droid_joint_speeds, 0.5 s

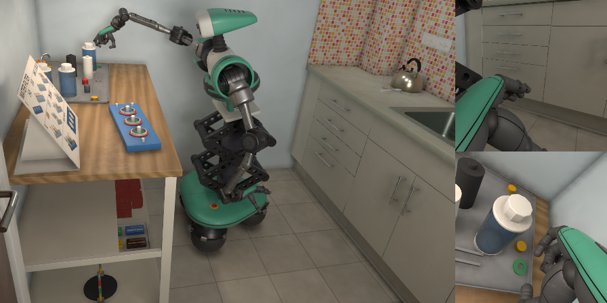R joints 118 69 -83 80 73 -75 29, 634 -467 966, -1 0 -100, 95 -31 -1, 27, tips 16 18 106, 16 76 107, 6 43 74, -10 40 66, -21 39 60. L joints -7 35 -39 60 59 -100 -125, -112 350 433, -77 32 -55, 60 63 -48, 96, tips 15 12 123, 21 -106 124, 4 -106 125, -13 -107 122, -28 -104 102. Torso joints 130. Base. Camera 640 1774 1532, -30 -83 -47, -95 28 12

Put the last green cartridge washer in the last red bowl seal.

[-0.24, -0.13, -0.11, -0.41, 0.01, 0.40, -0.09, 0.71, 0.000, 0.000, 0.000, 0.000, 0.000, 0.000, 0.000, 0.000, 0.000, 0.000, 0.000, 0.000, 0.000, 0.000, 0.000, 0.00, 0.00, 0.00, 0.00, 0.00, 0.00, 0.00, 0.00, 0.000, 0.000, 0.000, 0.000, 0.000, 0.000, 0.000, 0.000, 0.000, 0.000, 0.000, 0.000, 0.000, 0.000, 0.000, 0.000, 0.000, 0.000, 0.000]
